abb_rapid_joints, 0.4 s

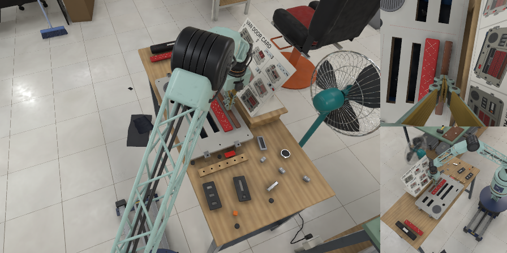R joints 46 46 82 0 52 -47, 646 -648 82, 0 0 -100, 0 -100 0, 0. Torso joints 30. Base. Camera -21 -177 1036, 53 -21 -82, -36 -93 0
MoveAbsJ [46.5,46.0,82.4,0.0,51.7,-46.7], vmax, fine, tool0;
g_MoveTo 0.0;
Set_torso [29.8];
Set_base [0.0,0.0,0.0];

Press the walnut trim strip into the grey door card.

MoveAbsJ [46.4,45.7,82.9,0.0,51.4,-47.4], vmax, fine, tool0;
g_MoveTo 0.2;
Set_base [0.1,0.0,0.0];
